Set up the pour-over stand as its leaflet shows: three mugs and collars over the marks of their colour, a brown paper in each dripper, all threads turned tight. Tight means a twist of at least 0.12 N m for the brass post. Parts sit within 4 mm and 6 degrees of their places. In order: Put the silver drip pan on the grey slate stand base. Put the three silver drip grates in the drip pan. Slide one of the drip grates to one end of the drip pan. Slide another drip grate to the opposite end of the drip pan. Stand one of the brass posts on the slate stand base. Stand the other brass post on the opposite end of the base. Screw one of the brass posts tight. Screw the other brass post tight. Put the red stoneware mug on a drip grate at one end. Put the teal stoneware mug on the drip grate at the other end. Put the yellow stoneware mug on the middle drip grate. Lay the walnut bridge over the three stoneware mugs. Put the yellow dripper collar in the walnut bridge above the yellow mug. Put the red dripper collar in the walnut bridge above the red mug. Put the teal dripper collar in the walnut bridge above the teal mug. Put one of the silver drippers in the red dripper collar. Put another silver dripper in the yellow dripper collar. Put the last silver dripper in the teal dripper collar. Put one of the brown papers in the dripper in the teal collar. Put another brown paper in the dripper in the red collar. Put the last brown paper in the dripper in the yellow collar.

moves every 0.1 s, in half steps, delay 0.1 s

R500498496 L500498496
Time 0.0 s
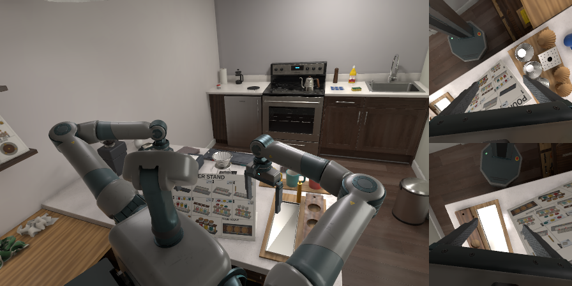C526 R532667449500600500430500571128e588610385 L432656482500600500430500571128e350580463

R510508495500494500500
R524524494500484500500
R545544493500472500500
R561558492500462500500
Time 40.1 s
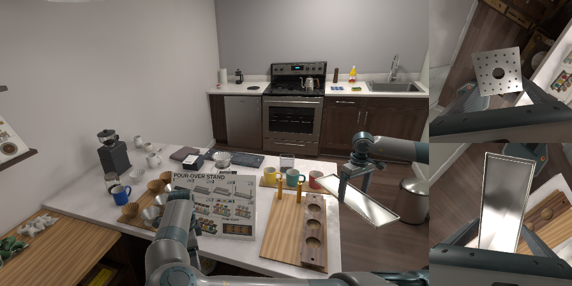C526 R633682467500600500406500466117e707621422 L464679395500600500474500597108e475596311

B506493505
B507493505
B507492505
B507492506
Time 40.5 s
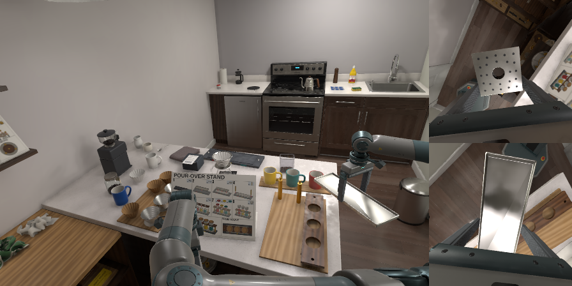C526 R634682469500600500407500464117e708621426 L465679395500600500472500596108e478596312

B507491506
B507492506
B507492506
B507492506
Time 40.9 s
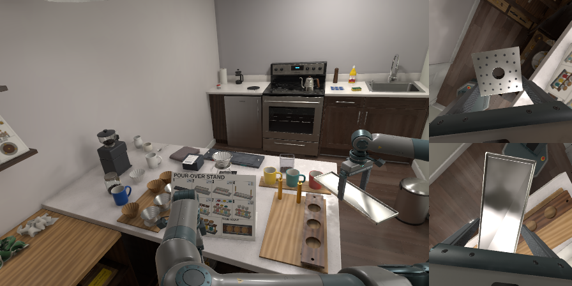C526 R635682472500600500407500463117e709621430 L467679395500600500471500596108e481596311

B507492505
B506493505
B505494504
B505495504
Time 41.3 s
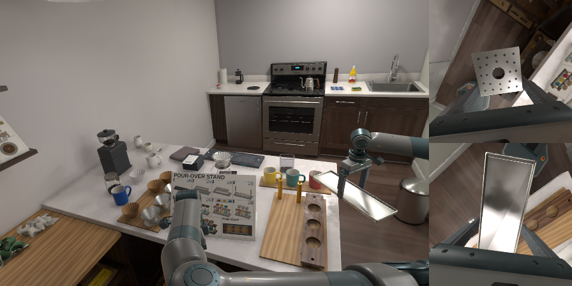C526 R636682475500600500408500461117e711621433 L469679395500600500469500595108e484596312

B504496503
B503497503
B502497502
hold
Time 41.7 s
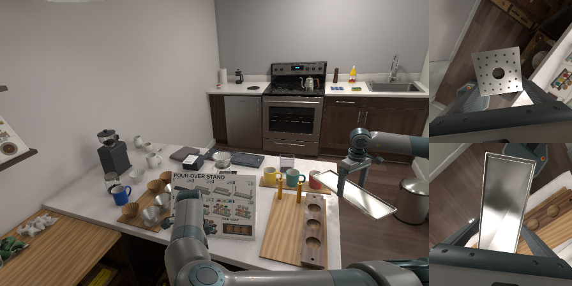C526 R636682476500600500408500460117e711621435 L470679395500600500469500595108e486596312

hold
B501500501
B502498501
B503497502
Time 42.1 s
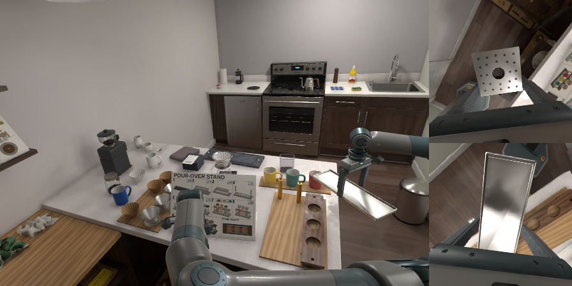C526 R636682476500600500408500460117e711621436 L470679394500600500468500595108e486596312

B503496503
B504496504
B505494504
B506494504
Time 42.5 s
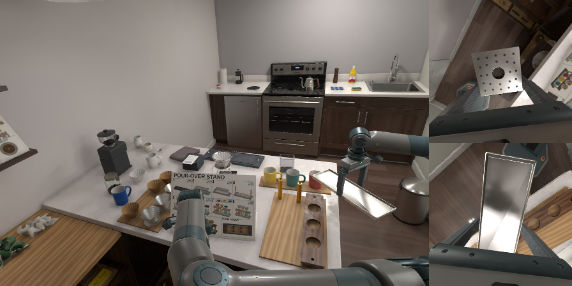C526 R636682478500600500409500459117e712621438 L471679394500600500468500595108e488596312

B506493505
B507493505
B507492506
B507492506
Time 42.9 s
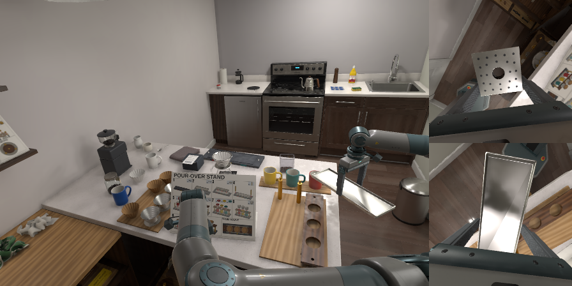C526 R636682481500600500409500458117e713621442 L473679395500600500466500594108e491596312

B507491506
B507491506
B507492506
B507493505
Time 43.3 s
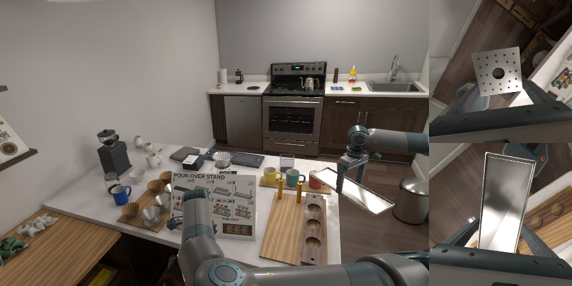C526 R637682483500600500410500456117e714621446 L475679394500600500464500593108e495596312

B507493505
B506493505
B505494505
B505495504
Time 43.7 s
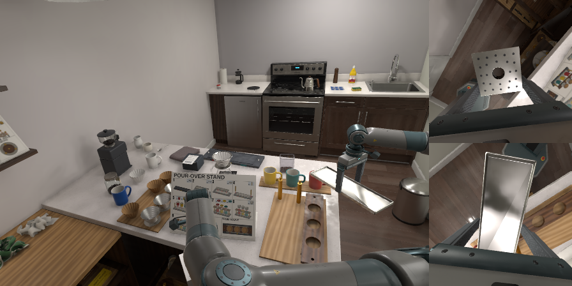C526 R637682486500600500411500455117e715621449 L477679395501600500463501593108e497596313

B504495503
B503496502
B502498502
hold
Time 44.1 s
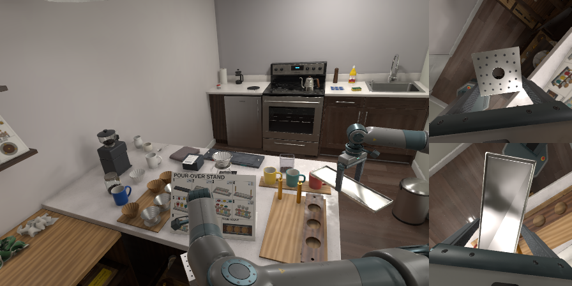C526 R638682487500600500411500454117e716621451 L478679395500600500462500593108e499596313

hold
B501499500
B502498501
B503496502
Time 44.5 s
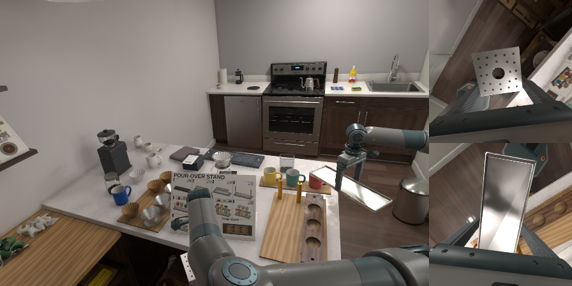C526 R637682487500600500411500454117e716621452 L478679395501600500462500593108e499596313

L504494498500500502500 B503496503
B504495504
B505494504
B506493505
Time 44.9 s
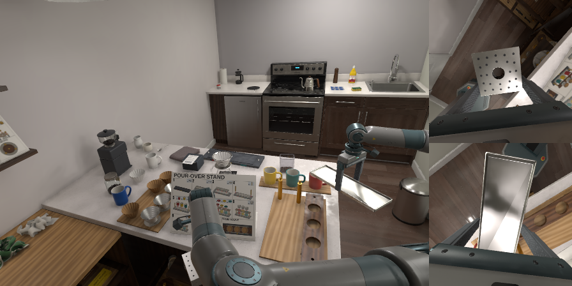C526 R638682489500600500411500453117e716621454 L479679395500600500461500592108e501596313

B506493505
B506493505
B507492505
B508492506
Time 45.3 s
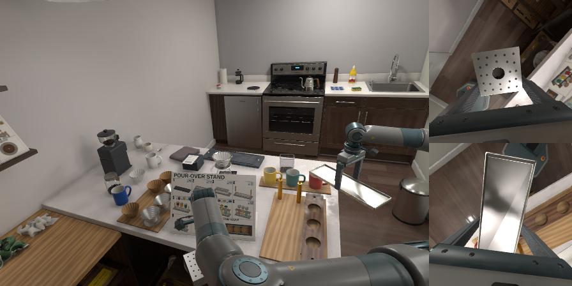C526 R638682491500600500412500452117e717621458 L481679395500600500460500592108e504596314

B508492506
B507492506
B507492506
B507492506
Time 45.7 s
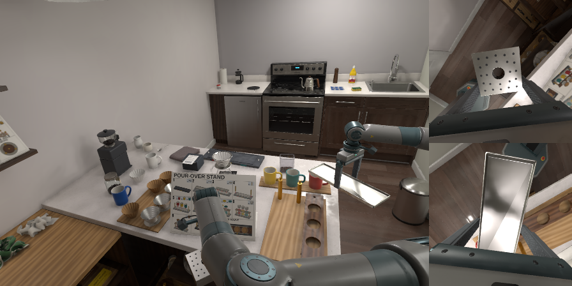C526 R639682494500600500413500451117e718621462 L483679395500600500458500591108e508596314

B506493505
B506493505
B505494504
B505495504
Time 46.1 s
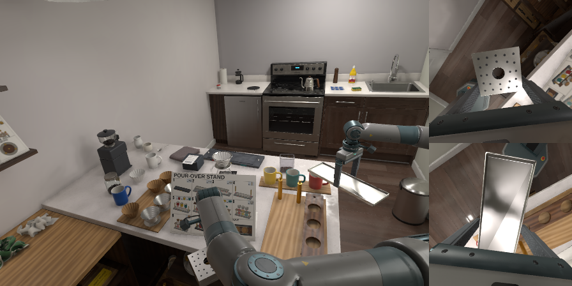C526 R639682496500600500414500449117e719621465 L485679395500600500457500590108e511596315

B504496503
B503496503
hold
B501499501
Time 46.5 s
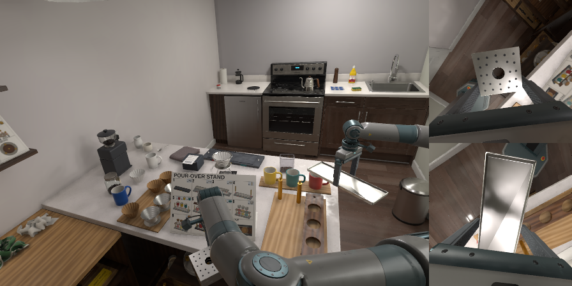C526 R639682498500600500414500449117e719621467 L485679395500600500456500590108e512596315

hold
B501499501
B502498501
B503497502
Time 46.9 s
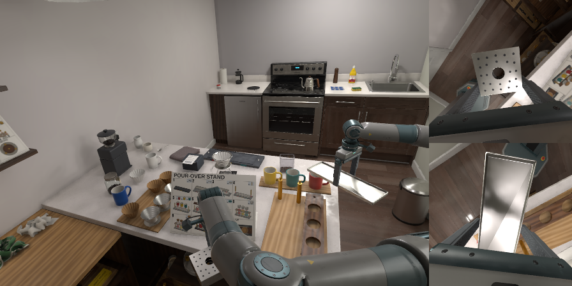C526 R639682498500600500414500448117e719621468 L485679395500600500456500590108e513596315

B503496503
B504495504
B505494504
B506493504
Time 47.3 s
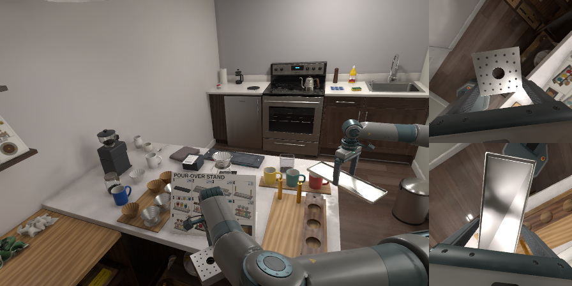C526 R639682499500600500415500448117e720621470 L487679395500600500455500589108e515596315

B506493505
B507493506
B507492506
B507492506
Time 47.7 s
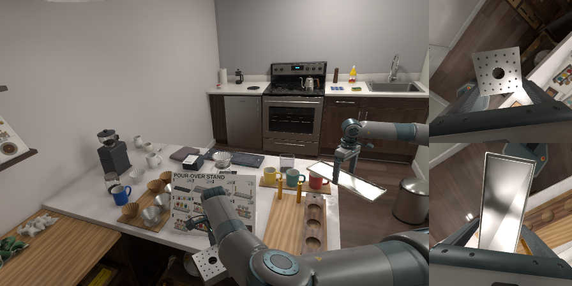C526 R639682502500600500416500446117e720621474 L488679395500600500454500589108e518596316

B507492506
B507492506
B507492505
B507492505
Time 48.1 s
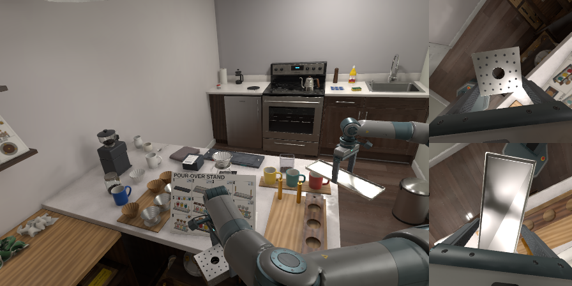C526 R639682505500600500417500445117e721621478 L491679395500600500452500588108e521596317

B507493505
B506493505
B505494504
B505495504
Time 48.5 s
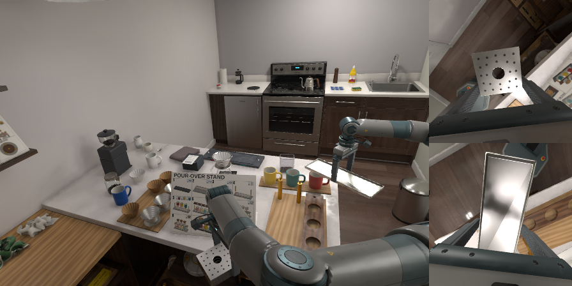C526 R640682507500600500417500444117e721621481 L492679396500600500451500587108e524596318

B504496503
B503496503
hold
B501499501
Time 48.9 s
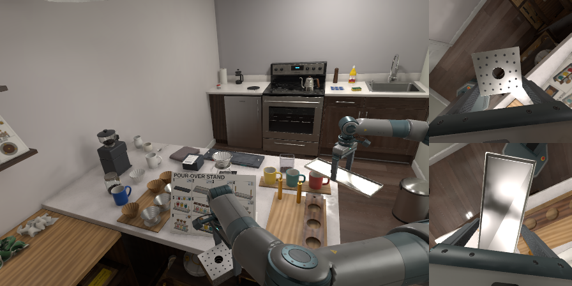C526 R640682509500600500418500443117e721621483 L493679396500600500450500587108e525596318

hold
B501499501
B502498501
B503497502
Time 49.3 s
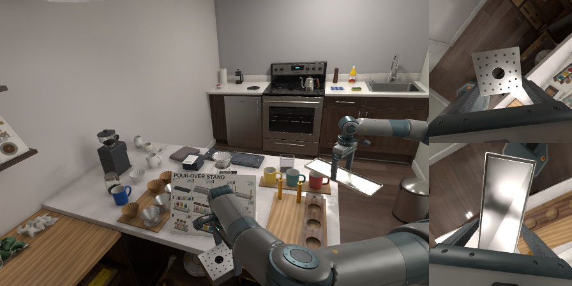C526 R639682509500600500418500443117e722621484 L493679396500600500450500587108e525596318

B504496503
B504495504
B505494504
B506493504
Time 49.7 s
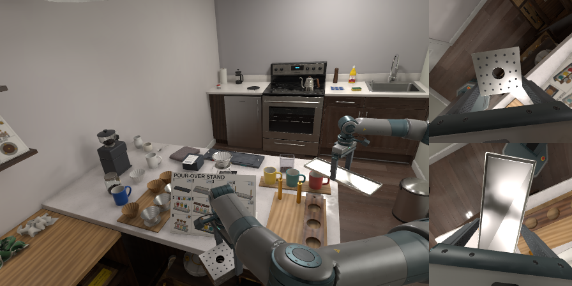C526 R640682511500600500418500442117e722621486 L495679396500600500449500586108e527596319

B506493505
B506493506
B507492506
B508492506
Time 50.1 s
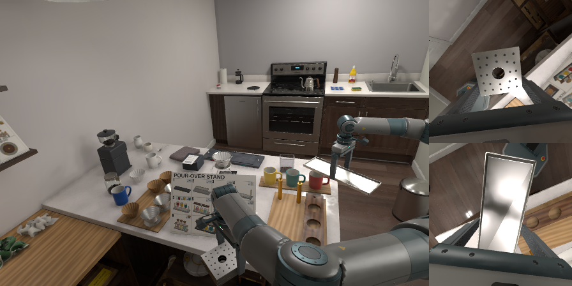C526 R640682513500600500419500441117e722621490 L496679396500600500448500586108e530596319

B508492506
B507492506
B507491506
B507492505
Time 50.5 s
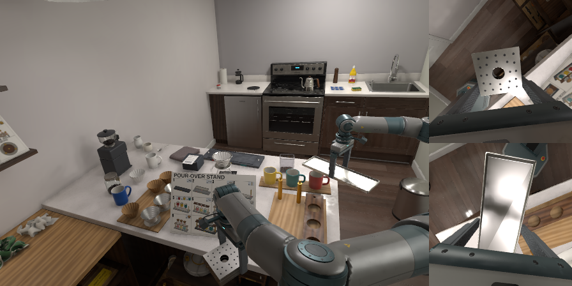C526 R640682516500600500420500439117e723621494 L498679397500600500447500585108e534596320

B506493505
B506494505
L502496498 B505494505
B505495504
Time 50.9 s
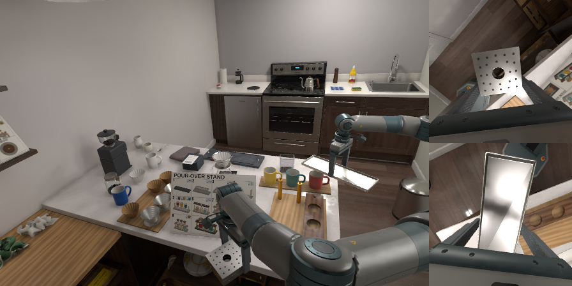C526 R639682518500600500421500438117e723621498 L500679397500600500445500584108e536596321

B504496503
B503496502
hold
B501499501
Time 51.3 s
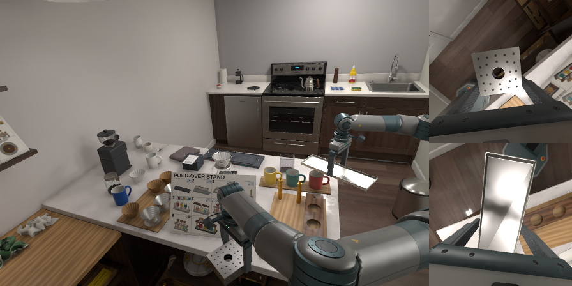C526 R639682520500600500422500438117e723621500 L501679398500600500445500583108e538596322

hold
B501499501
hold
hold
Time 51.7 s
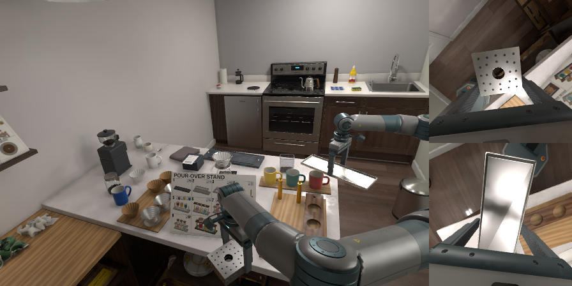C526 R639682520500600500422500438117e723621500 L501679397500600500445500583108e538596322

B501499500
B501497501
B502496503
B502495503
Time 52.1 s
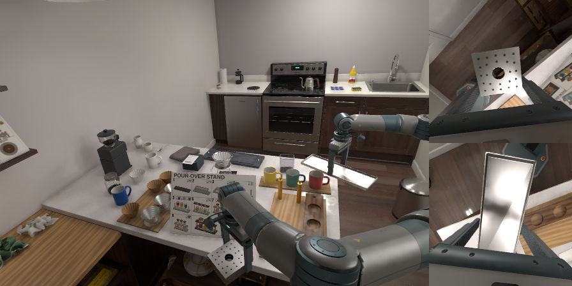C526 R640682520500600500422500437117e723621501 L501679398500600500444500583108e539596322

B503493504
B504492504
B505492505
B505491505
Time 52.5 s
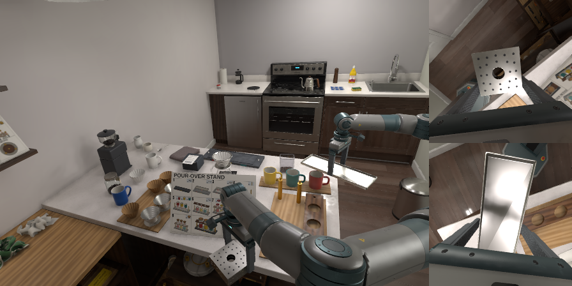C526 R640682521500600500423500437117e724621503 L504679397500600500444500583108e542596322

B504490505
B504490505
B505491505
B505491506
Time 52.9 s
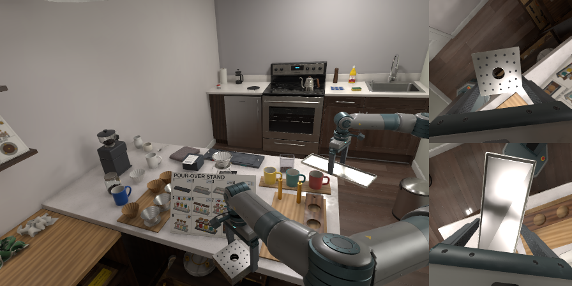C526 R641682524500600500424500435117e725621507 L507679397500600500442500582108e546596323

B504491505
B504491505
B504492504
B504493504
